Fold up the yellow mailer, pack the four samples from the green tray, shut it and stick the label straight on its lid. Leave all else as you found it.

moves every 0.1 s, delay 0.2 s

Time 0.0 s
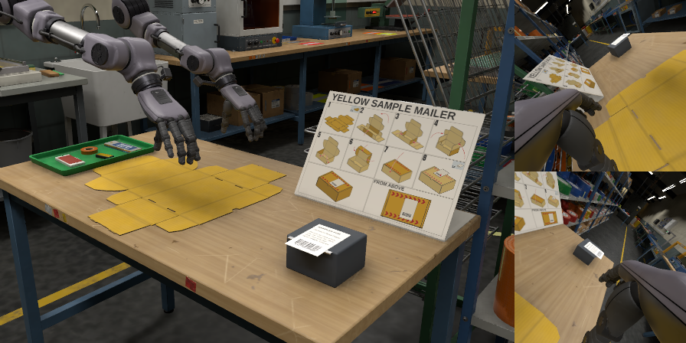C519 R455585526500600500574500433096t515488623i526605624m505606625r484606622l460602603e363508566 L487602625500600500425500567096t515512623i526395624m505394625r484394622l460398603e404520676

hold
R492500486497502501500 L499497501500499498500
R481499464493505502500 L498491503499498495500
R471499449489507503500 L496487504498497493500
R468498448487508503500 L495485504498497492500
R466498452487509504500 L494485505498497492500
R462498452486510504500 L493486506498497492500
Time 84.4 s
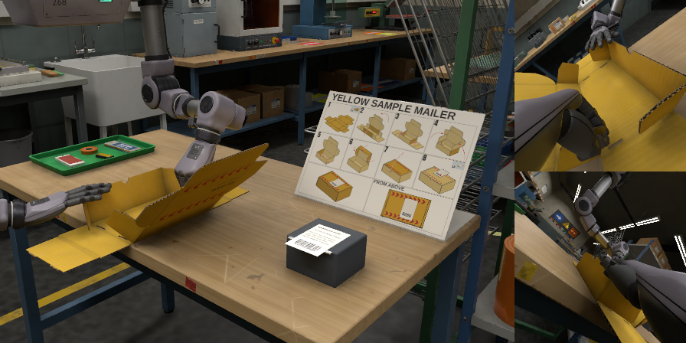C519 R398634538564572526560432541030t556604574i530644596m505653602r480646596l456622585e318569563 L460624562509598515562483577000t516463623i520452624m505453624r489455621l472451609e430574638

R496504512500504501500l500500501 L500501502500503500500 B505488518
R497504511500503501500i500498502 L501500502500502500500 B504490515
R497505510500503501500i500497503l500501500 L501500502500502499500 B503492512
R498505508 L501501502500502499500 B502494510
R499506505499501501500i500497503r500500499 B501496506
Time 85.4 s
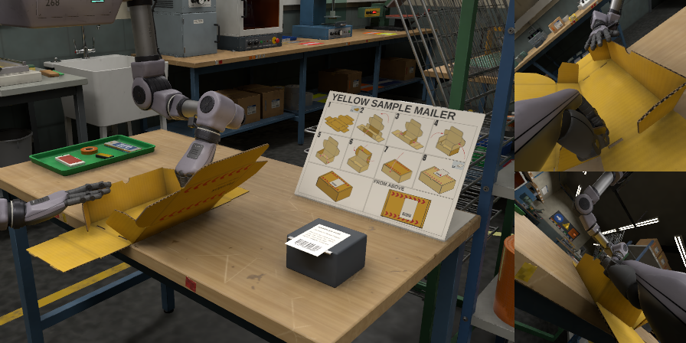C519 R398633538564572527560431541030t556604574i530644596m505653602r480642601l456622585e314567557 L461624563510598515561482577000t516463623i520452624m505453624r489454622l472451609e425574634

Ri500497502r500504493l500500501
R501505502i500498501r500504493
Ri500497502r500501499
Ri500498500r500499503
Ri500498501l500498501
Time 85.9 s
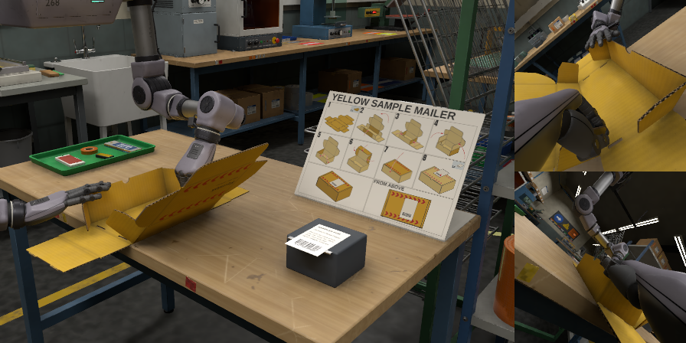C519 R398634539564572527560431541030t556604574i530645595m505653602r480647593l456623585e314567557 L461624563510598515561482577000t515463623i520452624m505452624r489454621l472451609e425574634

R501500500500500500500i500499500r500498503 L501500500
R500498501i500499499l500499500
Ri500500501r500499501
Ri500499502
Ri500500501 Lt503475489
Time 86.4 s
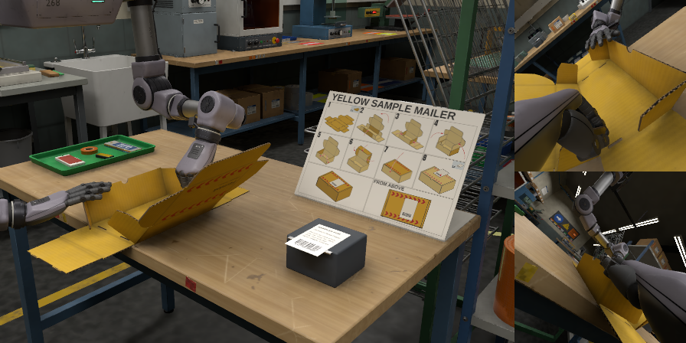C519 R398634539564572527560431541029t556604574i530643596m505653602r480645597l456621586e314567557 L461624563510598515561482577000t515463623i520452624m505453624r489454621l472451609e425574634

Lt501488496i499508496m500505497r500501500
Rr500499501 Lt500501500i500499500m500501500r500499500
Lm500499500l500499500
Li500499500m500499500
Lt500500499i500499500m500499500r500498500l500498500
Lt500501500i500499500m500498500r500498500l499498500
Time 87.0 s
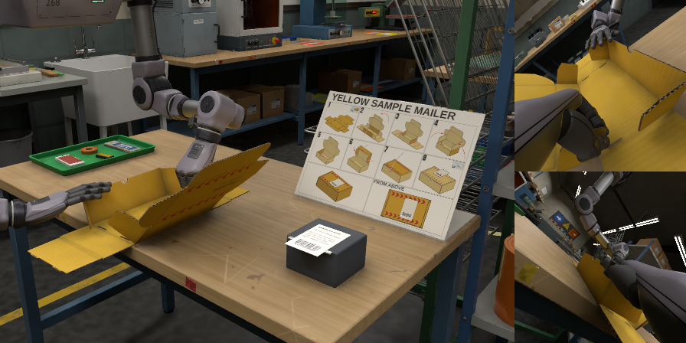C519 R398634539564572527560431541029t556604574i530643597m505653602r480644598l456622585e314567558 L461624563510598515561482577000t515466623i521451624m505452624r489453621l472451609e425574634

Lt500505500i501494500m500493500r499494500l499496500
Rr500500499 Lt500506501i501490501m500489501r499493500l498491500
L500500500t500506501i501490501m500490501r499488501l498489501
Lt500505501r499492500
Rr500501500 Lt500503501i500497500r499493500l499495500
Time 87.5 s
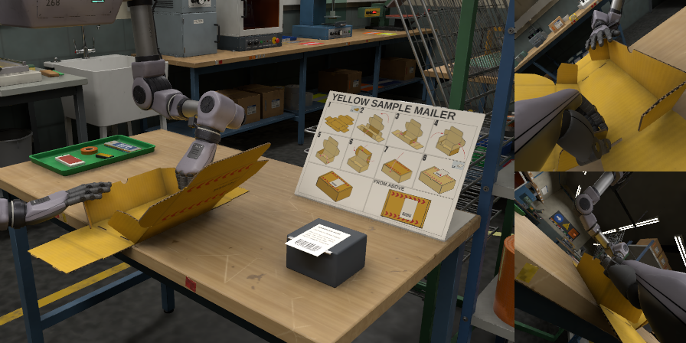C519 R398634539564572527560431541029t556604574i530643597m505653602r480644598l456622585e314567558 L461624563510598515561482577013t515471623i521443625m505443625r489447621l470444609e425574634

Rr500500501l500501500 Lm500499500
Rr500501500 L500500500499499501500t500499500i500499500
Rr500499501l500499501 L501499499497496502500t500498500
Rl500499501 L501498498495494503500t500497500
L501498498494493503500t500497500
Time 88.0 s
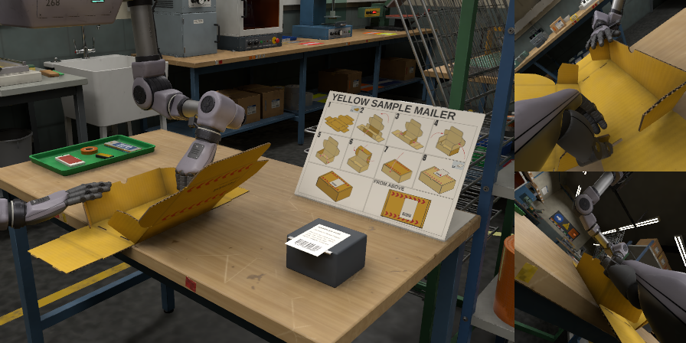C519 R398633539564572527560431541029t556604574i530643597m505653602r480646597l455623584e314567558 L461624563509599514560484578022t515475625i522439625m505439625r488438621l469437609e425574634

L501499499496495502500t500497500
hold
Rl500499501 Lt500497499
Lt500496499i500499500l500499500
Lt500497499i500503500m500504500r500503500l501503500
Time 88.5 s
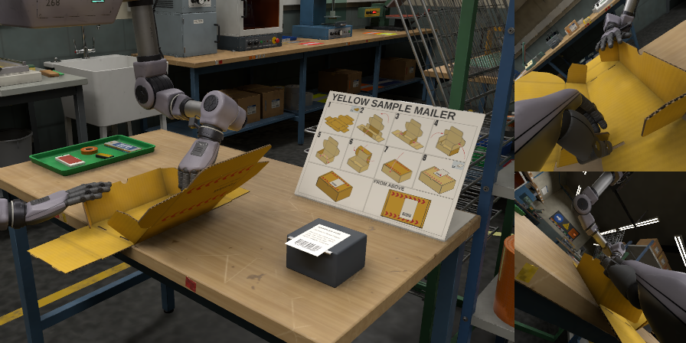C519 R398633539564572527560431541029t556604574i530643597m505653602r480644598l456622585e314567558 L461623562504600508554491584019t515473625i522439625m505439625r488438621l469437609e426574637

Lt500499500i500504500m500505500r500504500
Lm500505500r500504500l501504500
Li500504500m500505500r500505500l501504500
Li500504500m500505500r500505500l501504500
Li500504500m500505500r500505500l501504500
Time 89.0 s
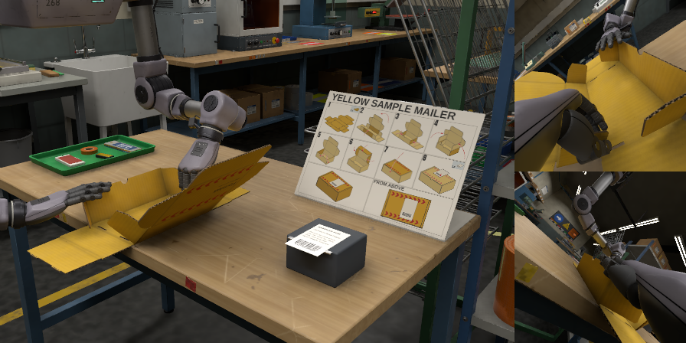C519 R398634539564572527560431541029t556604574i530643597m505653602r480645598l456622585e314567558 L461623562504600508554491584013t515472624i521442625m505444625r488442621l469441609e426574637

Li500505500m500504500r500505500l501504500
Lt500497500i500502500m500501500r500504500l501504500
Lt501488497i500503498m500501498r500505500l501505500
Lt502477493i499508496m500504497
Lt504469487i499513493m500507496r500502500
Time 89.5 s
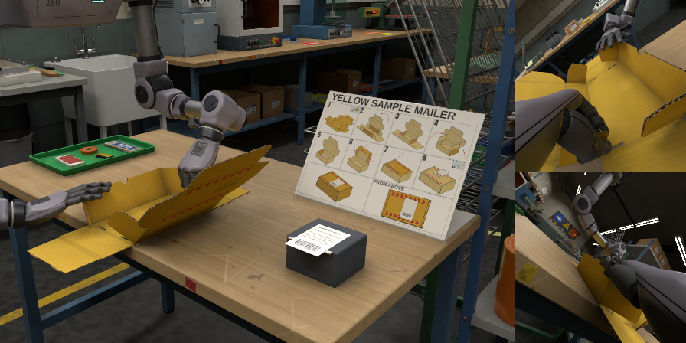C519 R398634539564572527560431541029t556604574i530643597m505653602r480645597l456622585e314567558 L461623562504600508554491584006t515469624i521448625m505449625r489450622l471448609e426574637

Lt503473488i499513494r500505498
Li499515493m500509496r500506497l500502500
Lm500510495
Lt504475488i499516493
Lt504474488
hold
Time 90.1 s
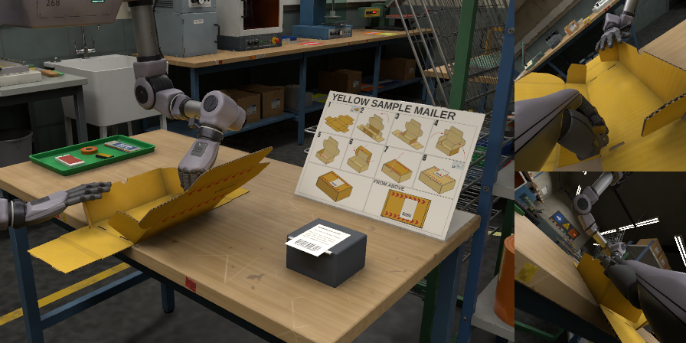C519 R398634539564572527560431541029t556604574i530643597m505653602r480645597l456622585e314567558 L461624562504600508554491583000t515462623i521450624m505450624r489452622l472451609e426574637

Rl500501500
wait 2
Rl500500499
Rl500500501
hold
Rl500499502
hold
Rl500499501
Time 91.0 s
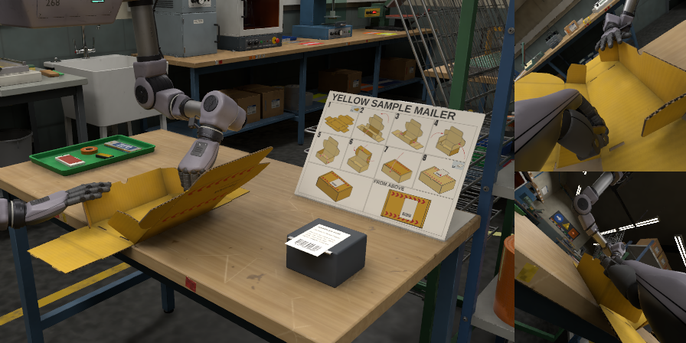C519 R398634539564572527560431541029t556604574i530643597m505653602r480645597l455623584e314567558 L461624562504600508554491583000t515462623i521450624m505450624r489452622l472451609e426574637

Rl500499502
L501500501
Rl500498502
Rl500499501
hold
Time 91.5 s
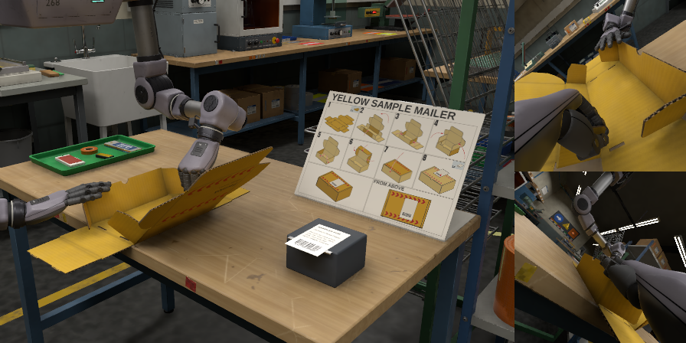C519 R398633539564572526560431541029t556604574i530643597m505653602r480644598l456623585e314567558 L461624562504600508554491583000t515462623i521450624m505450624r489452622l472451609e426574637

Rl500499501
R501501500l500499501
R504502497
R508503494
R511503492
R511503492i500499501
R510503492i500499502l500500499
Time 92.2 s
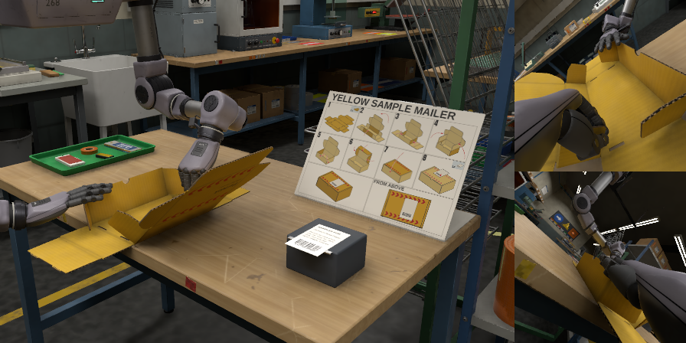C519 R399634537564572527560431541029t556604574i530643597m505653602r480645597l456622586e315568556 L461624562504600508554491583000t515462623i521450624m505450624r489452622l472451609e426574637

R511503492i500499502
R510503492i500497504l500501499
R509503493i500497504
Lt505474488i499516491r500503499
hold
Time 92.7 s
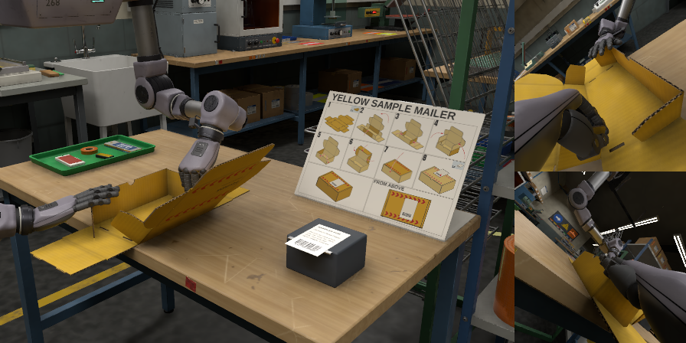C519 R405634533565571527559431541031t556604574i531646593m505653602r480644598l456622585e321570552 L461624562505600508554491583000t515462623i521450624m505451624r489453621l472451609e426574637

Ri499496505
R502502499i499496506
Ri499495506
Ri499494507
Ri499494508
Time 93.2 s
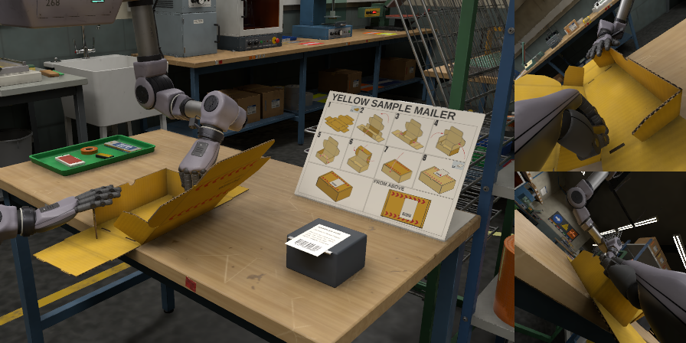C519 R405634532565571528559430541032t556604574i531647592m505653602r480644598l456622585e321570552 L461624562505600508554491584000t515462623i521450624m505451624r489454621l472451609e426574637

Ri499494507 L499499501498501500500
R501503500i499494508 L499500505493504496500
R500504501i499492510 L499502510488508493500
L498504512485510491500
R500505501i499491510 L497504512485510491500
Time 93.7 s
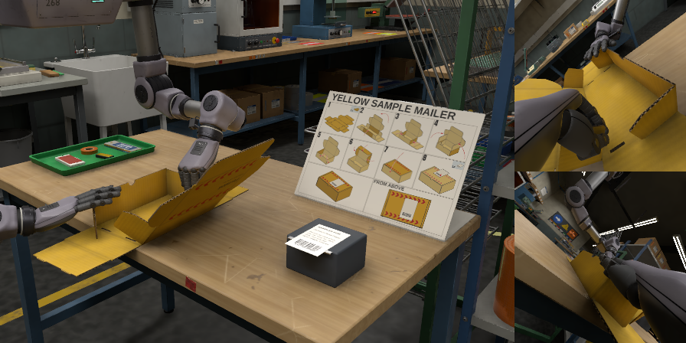C519 R405634532565571527559430541031t556604574i531646594m505653602r480644598l456622585e321570552 L462624563509600502557494582000t516462623i521450624m505451624r489454621l472451609e425574640

L497505511486510490500
L497506510487509489500
L496507507489506488500
Ri499493508 L495508505490502488500
L495508503490500487500
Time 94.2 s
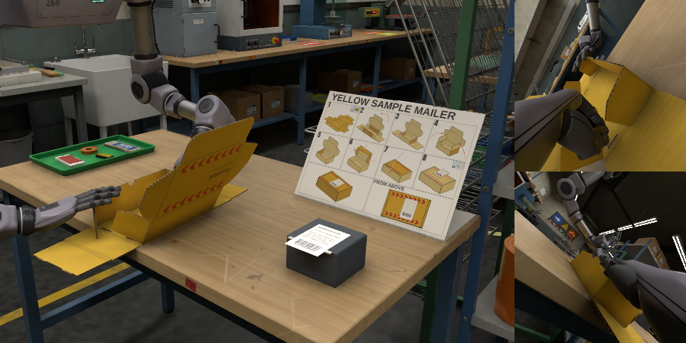C519 R405634533565571528559430540030t556604574i530644597m505653602r480644598l456622585e321570553 L461626568524593474570502571000t516462623i521450624m505451624r489453621l472451609e419573654

L495509502491497487500
Ri499492508 L494507498493493489500t503475489i499517492m500509495
L494506495495489491500
Ri499492508 L495504493497486493500
L495504493498486495500
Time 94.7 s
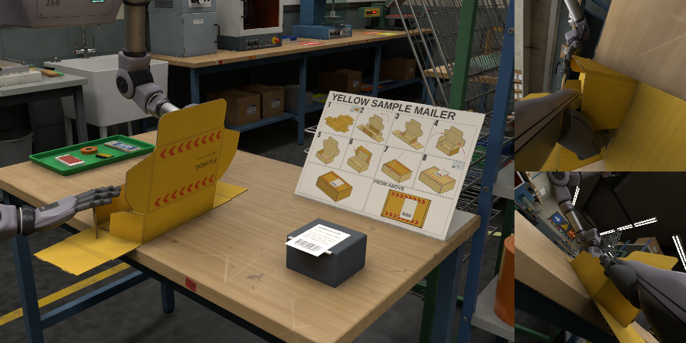C519 R405634533565571528559430540029t556604574i530643597m505653602r480644598l456622585e321570553 L459630567548580463564497577000t515462623i521451624m505451624r489453621l472451609e404570659

L497506494498491498500
L498508497t504473488i499513493
L499508499t504471486i499511494m500507496r500503498
hold
hold
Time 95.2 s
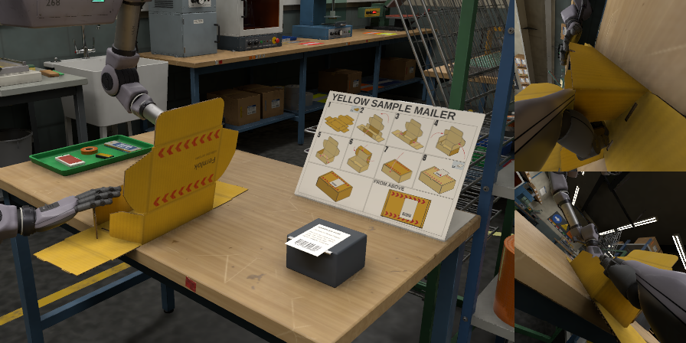C519 R405634533565571528559430540029t556604574i530642597m505653602r480644598l456622585e321570553 L458630566556576468553496585000t515463623i520453623m505452624r489453621l472451609e396569657

L499508499500500499500
L498508499499500498500
L498508500498500498500
R500503500
R500499500 L499508500500501499500
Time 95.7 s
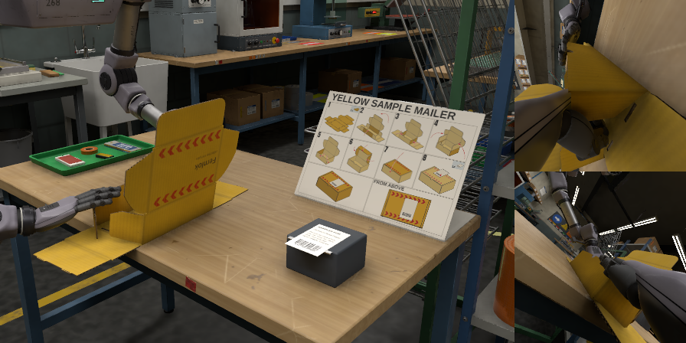C519 R405634533565571528559430540029t556604574i530642597m505653602r480644598l456622585e321570553 L458630566559574467552496585000t514463623i520454622m505451624r489453621l472451609e395568657

R500494500 L499508500500501500500
R500491500i499495506
R500490500i500498503
R499493499i500503497
Ri501505495
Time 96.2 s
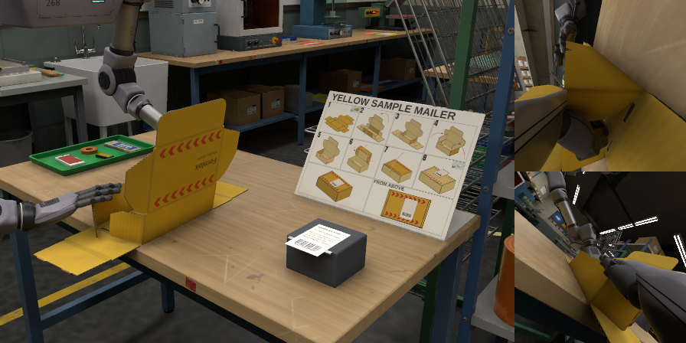C519 R405632533564572527560431541026t556604574i529637604m505653602r480644598l456622585e319569553 L458630566559573466553496585000t513462623i520454622m505451624r489453621l472451609e394568657

R499499500i501505495
Ri500504496
R500499498500499500500
R502495488501493501500i500501499
R506491476501485503500
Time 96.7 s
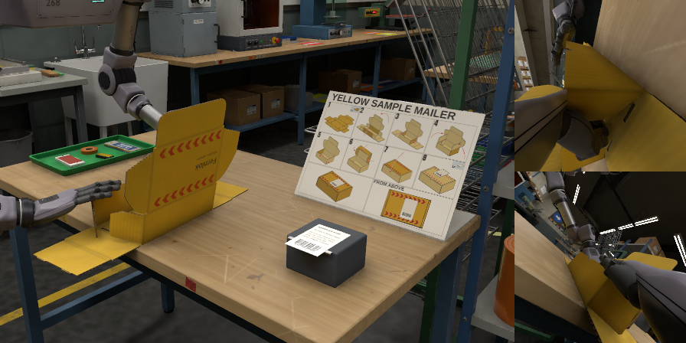C519 R405630533564572527560431541029t556604574i530643598m505653602r480644598l456622585e317569554 L458630566559573466553496585000t513462623i520454622m505451624r489453621l472451609e394568657

R513492471501479504500
R519496472502476505500
R522499474502476506500
R522501474502477506500 L499507500
R516509483502484505500 L499504500
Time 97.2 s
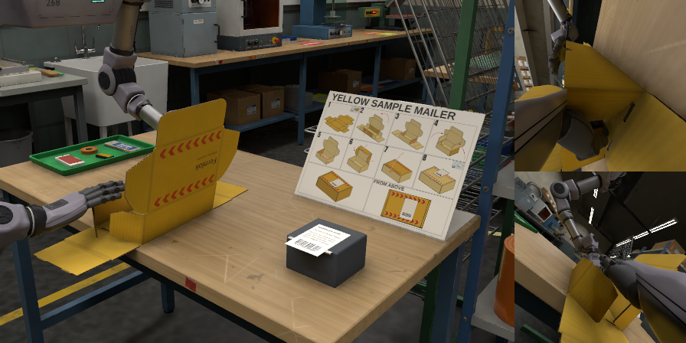C519 R411627522548574547548433557030t556604574i530643597m505653602r480644598l456622585e331571536 L458630566559573466553496585000t513462623i520454622m505451624r489452621l472451609e394568657

R509516492501492503500 L499501500t504479492i499508497m500506497r500503499
R501513500 L499500500t501493498i500503499m500502499r500501500
Lt500501500i500501499m500500499r500500499
Lt500501500i500500499r500500499l500499500
L499501499m500499499r500499499l500498500
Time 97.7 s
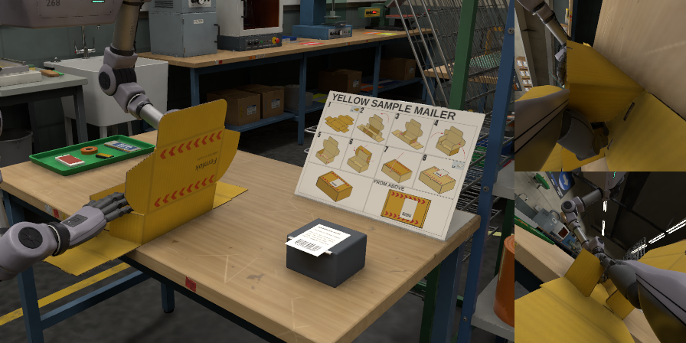C519 R416632516534575556540434564030t555604574i530643597m505653602r480644598l456622585e353567520 L458630566559574467553496585000t513463623i520452623m505450625r489452622l472451609e394568657

R500501500 Lt500500499i500499500m500499500
Lt500502499i500497500m500497500r500497500l499496500
Rt502499500 Lt501505500i501491501m500493501r499493501l499496500
Rt500500501 Lt502505501i501487502m500491501r499492500l498492500
Rt498501500l500499501 Lt503505502i501487503r499492500l498490500
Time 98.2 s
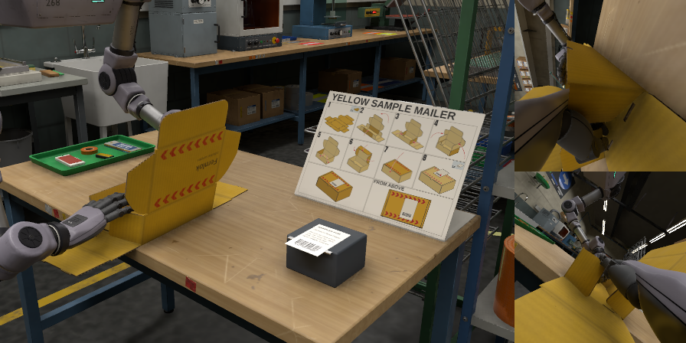C519 R416632516534575556540434564030t556604574i530643597m505653602r480644598l456622585e353567520 L458630566559574466553496585004t513467623i521450623m505447624r489448621l471448609e394568657

Li501488503r499493500
Rt500501500 Lt501500501m500501500r500497501l499496500
R499501500 Lt500493499i500497502r500502501l501503500
R496502502 Lt500488497i500501500m500503499r501506500l501505500
R493503504t497501500 Ll501505500
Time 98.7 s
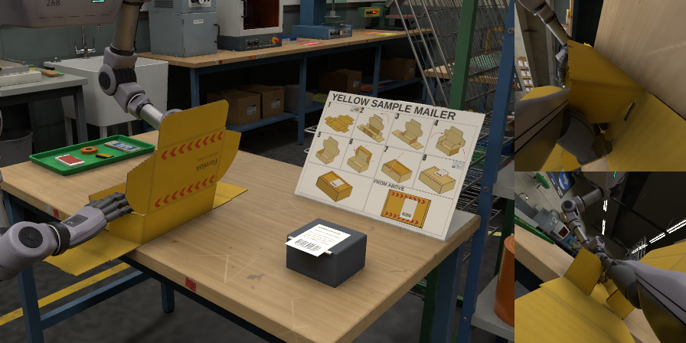C519 R416632516534575556540434564029t555604574i530643597m505653602r480644598l456622585e353567520 L458630566559574466553497585016t516472625i521442624m505441625r488439622l469438609e394568657

R491504505t494502500 Lt500493498m500502499l501503500
R492504506t499500500 Lt500495499i500501500m500502500
R494504505t503499500 Lt501486495i500505498m500504498
Rt505498500 Lt503478490i499510496m500506497
Lt503477489i499512495m500506497
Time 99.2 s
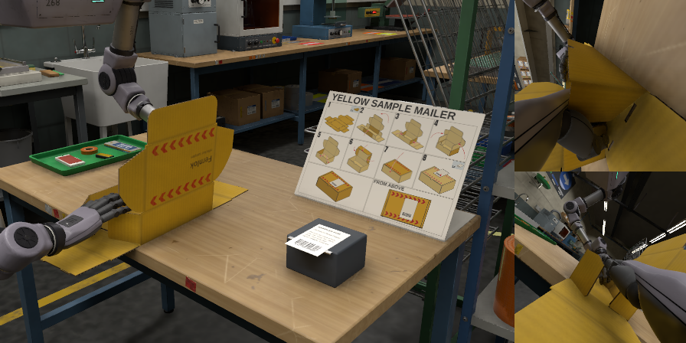C519 R413633518534575556540434564028t551605574i530643597m505653602r480644598l456623585e351568521 L458630566559574466553497585003t516462622i521444623m505444624r489445621l470444609e394568657

Rt503498501l500498502 Li499513495
R499501500500500500500t502499501 Li499514494m500506498r500502500l500501500
Lt503479490i499515494l500502500
Rl500498503 Li499516494m500507498r500502500
Rt499501499 Lt503478490r500502500l500502500
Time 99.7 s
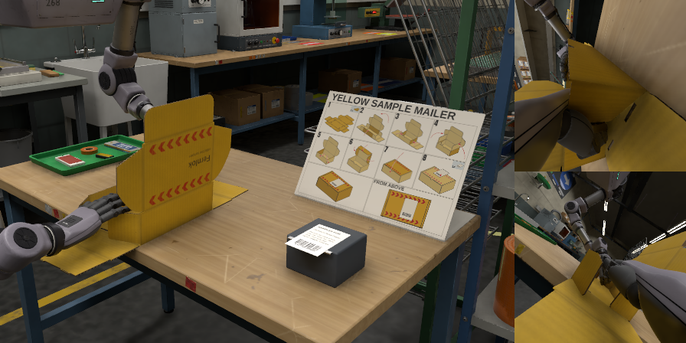C519 R413634518534575556540434564030t557603575i530643597m505653602r480644598l456622585e350568522 L458630566559574466553497585000t516457621i521444624m505446623r489446621l470445609e394568657

L500505501
R500501501 L500508501
Rl500498502 L500509501
Lt503476488m500507497r500501500l500501500
hold
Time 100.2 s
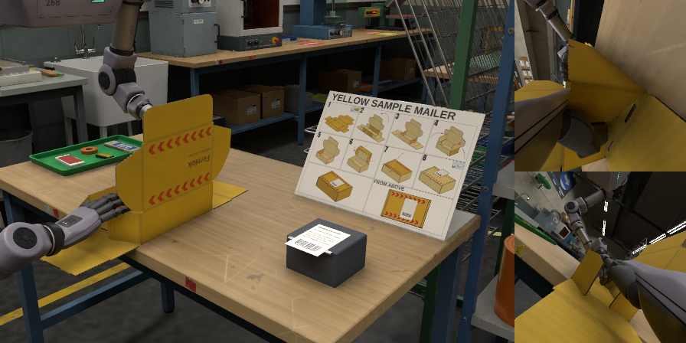C519 R413633518535575556539434564029t556604574i530643597m505653602r480644598l456623585e350568522 L458630566558574466553498585000t516458622i521445624m505447624r489448621l471447609e394568657

Rl501498503
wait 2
R499493500l501496504 L500509501500500498500
R498486498499500502500 L500509502500500497500
R492481484492500506500l500499500
R487479469483500510500l500502497
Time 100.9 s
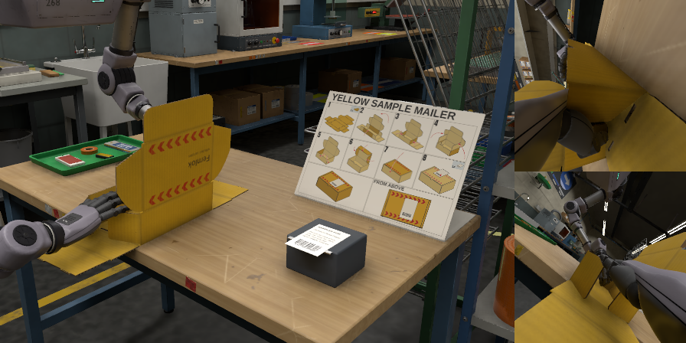C519 R413632518534576556540434564029t556604574i530643597m505653602r480644598l456620588e349569522 L458630566559573465552498585000t516458622i521445624m505448624r489449622l471448609e394568657

R483477463479500513500l499503497
R483477463478501513500
R485478462477501514500
R486480463476500515500
R493485468475500516500
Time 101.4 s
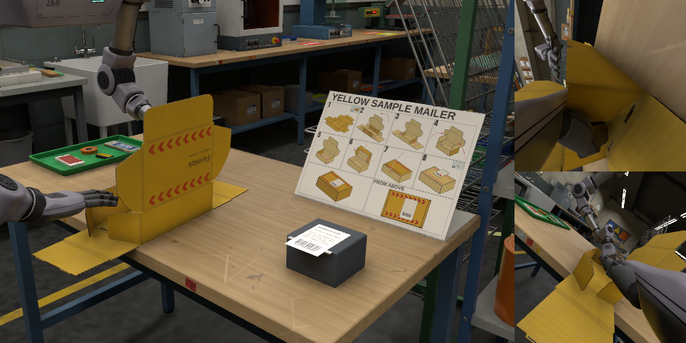C519 R404621500516595527551469580029t556604574i530643597m505653602r480644598l456622585e334566519 L458630566559573465552498585000t516458622i521445624m505448624r489449622l471448609e394568657

R500493474474500515500
R513509490484500510500
R521522505493501504500
R513517519499506501500
R498506525500513500500
